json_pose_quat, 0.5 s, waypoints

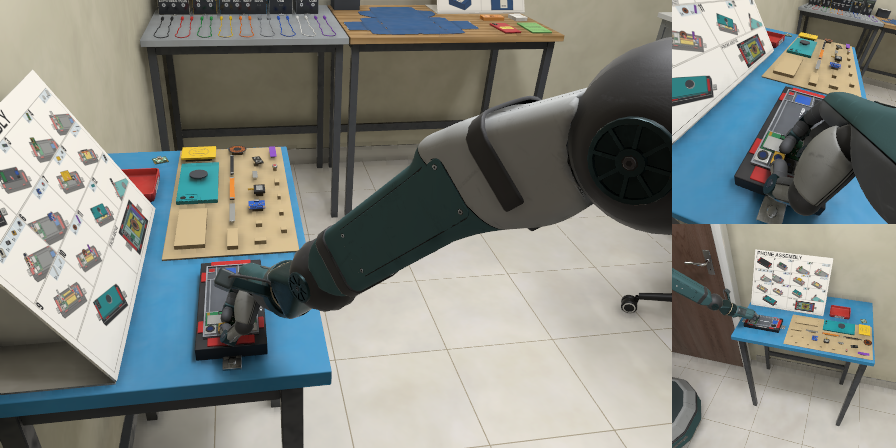R 372 655 25, -24 48 -85, 90 45 0, 3, tips 17 32 107, 19 58 109, 7 43 68. Base. Camera -114 329 542, 80 29 -53, 35 -94 3
{"arm": {"position": [0.372, 0.655, 0.025], "rotation": [0.236, -0.506, -0.817, -0.145], "gripper": 0.003, "thumb": [0.017, 0.032, 0.107], "index": [0.019, 0.058, 0.109], "middle": [0.007, 0.043, 0.068]}, "base": [0.000, 0.000, 0.000]}

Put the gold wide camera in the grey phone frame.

{"arm": {"position": [0.372, 0.655, 0.024], "rotation": [0.237, -0.505, -0.817, -0.143], "gripper": 0.009, "thumb": [0.017, 0.029, 0.107], "index": [0.018, 0.064, 0.109], "middle": [0.007, 0.043, 0.069]}}
